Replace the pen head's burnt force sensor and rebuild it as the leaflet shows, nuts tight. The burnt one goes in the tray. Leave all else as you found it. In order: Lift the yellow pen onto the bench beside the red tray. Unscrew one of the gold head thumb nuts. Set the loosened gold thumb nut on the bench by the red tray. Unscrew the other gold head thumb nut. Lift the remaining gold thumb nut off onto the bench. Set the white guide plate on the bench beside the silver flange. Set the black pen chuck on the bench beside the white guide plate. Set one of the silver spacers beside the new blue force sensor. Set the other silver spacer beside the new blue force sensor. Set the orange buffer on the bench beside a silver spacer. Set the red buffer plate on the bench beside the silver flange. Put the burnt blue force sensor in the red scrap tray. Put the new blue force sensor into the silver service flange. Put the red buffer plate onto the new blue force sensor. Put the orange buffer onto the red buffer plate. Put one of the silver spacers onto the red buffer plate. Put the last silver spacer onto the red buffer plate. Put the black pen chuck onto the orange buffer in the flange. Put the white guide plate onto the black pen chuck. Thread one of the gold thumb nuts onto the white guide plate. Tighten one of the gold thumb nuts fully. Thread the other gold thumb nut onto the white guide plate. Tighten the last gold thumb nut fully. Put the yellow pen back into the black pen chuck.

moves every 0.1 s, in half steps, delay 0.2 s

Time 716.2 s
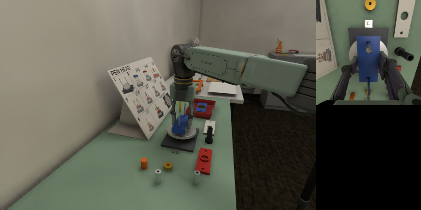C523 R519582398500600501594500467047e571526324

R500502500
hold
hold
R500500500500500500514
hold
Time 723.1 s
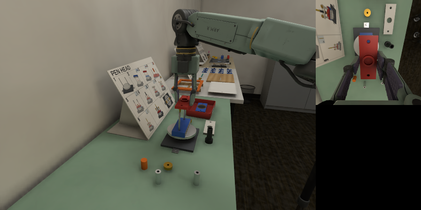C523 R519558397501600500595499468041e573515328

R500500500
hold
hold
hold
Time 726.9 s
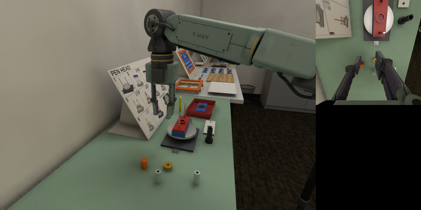C523 R499560373501600501594499467035e572520325

R453574443
R467572458
R483556480
R494534495498500503500
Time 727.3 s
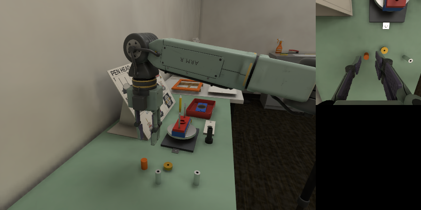C523 R487576358501600501594499467035e569530325

hold
hold
R500500500
hold
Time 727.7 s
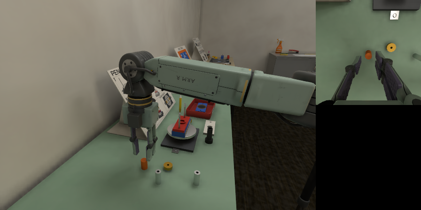C523 R485582357500600500594500467035e569532325

R500506500
R500516500
R500528500
R500538500
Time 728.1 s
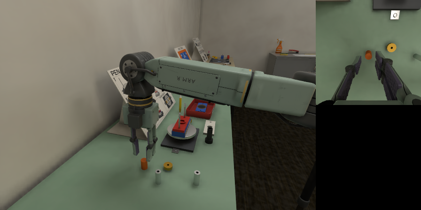C523 R485584357500600500594500467035e569532324

R500538500
R500530500
R500518500
hold
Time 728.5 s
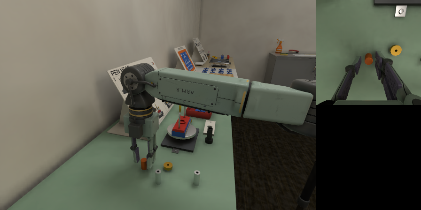C523 R485591357500600500594500467035e569536323

hold
R500498500500500500465
hold
R500500500
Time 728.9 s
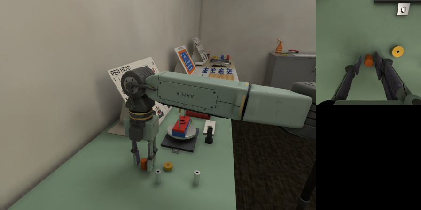C523 R485592356500600500594500467035e569536323

hold
hold
hold
hold
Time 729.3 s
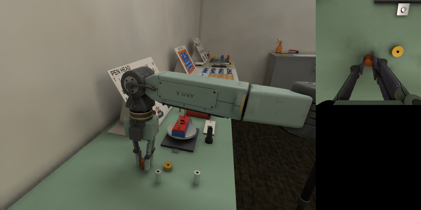C523 R485592356500600500594500467018e569536323

hold
hold
hold
R504486505
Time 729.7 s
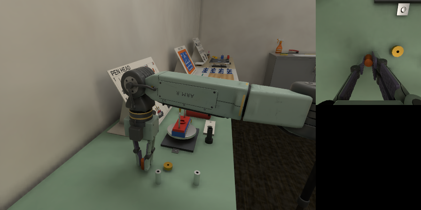C523 R485592356500600500594500467018e569536323

R509468512
R523446527
R535430543
R544424555
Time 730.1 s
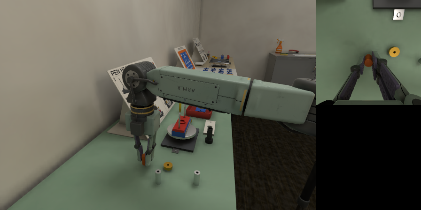C523 R488586359500600500594500467018e570533323

R548422560
R549424561
R548424560
R549426561
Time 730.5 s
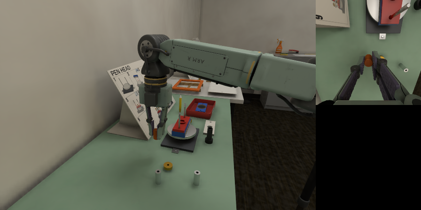C523 R498569372499600499594501467018e572524323

R551426565
R554438568
R556456569
R551494563
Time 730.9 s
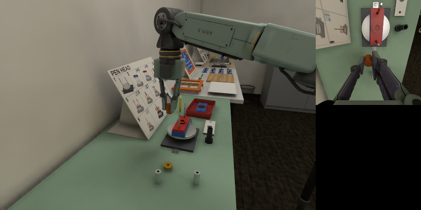C523 R508554386499600500594501467018e573515327

R541534553
R528572536
R516588519
R507574508
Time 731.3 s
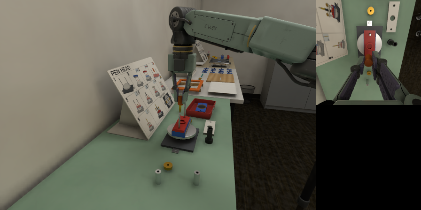C523 R518559397500600499594500467018e572516327

R502548504
R500522500
hold
hold
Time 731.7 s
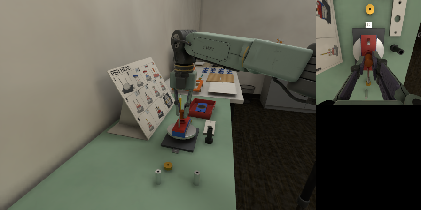C523 R518571398500600500594500467018e571521326

R500500500
R500502500
R500508500
R502514501
R500518500
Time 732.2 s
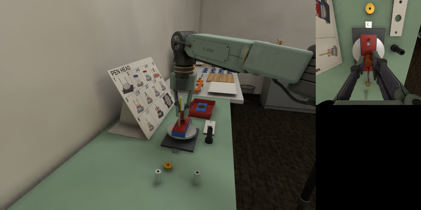C523 R518572398500600500594500467018e571522326

R500518500
hold
hold
hold
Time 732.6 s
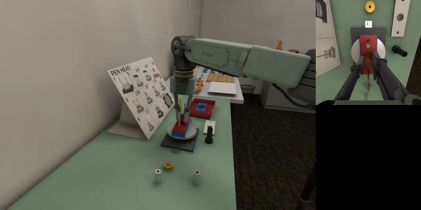C523 R519575398500600500594500467018e571523325

R500502500501500498517
hold
R500502500500500500500
hold
hold
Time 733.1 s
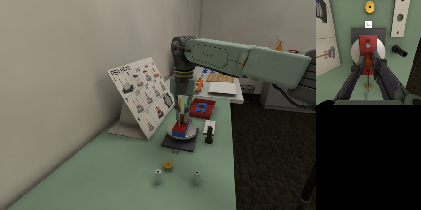C523 R519575398500600500594500467018e571523325

hold
hold
hold
hold
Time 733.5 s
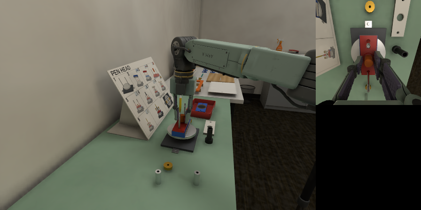C523 R519575398500600500594500467035e571523325

hold
R500492500
R500478500
R500454497
R500428493
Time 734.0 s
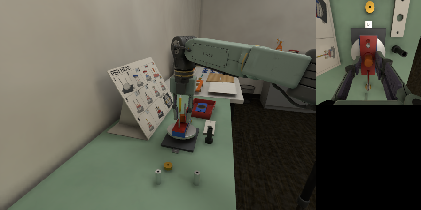C523 R519574398500600500594500467035e571523325

R502418481500500500496
R501426461
R502450440
R506484422
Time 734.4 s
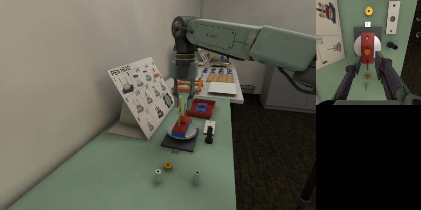C523 R519557394500600500594500467031e574516325

R507516413
R505536409
R504548411
R504554414
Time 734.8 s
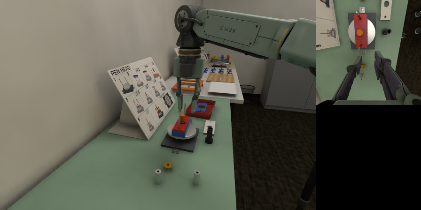C523 R520558375500600500594500467031e583518314

R507556413
R506556412
R505554416
R506552422
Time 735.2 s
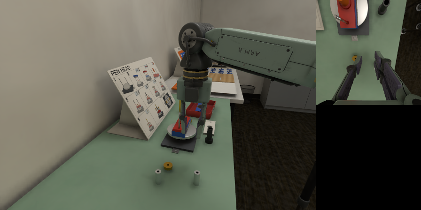C523 R521570356500600500594500467031e592526303

R506544432
R503530452
R501516476
R500506490
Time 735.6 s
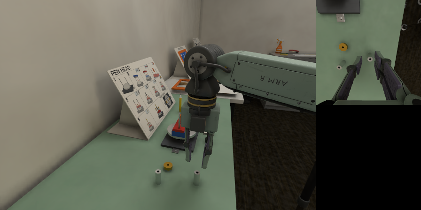C523 R522580342500600500594500467031e599531297

hold
hold
hold
R500510500
R500524500
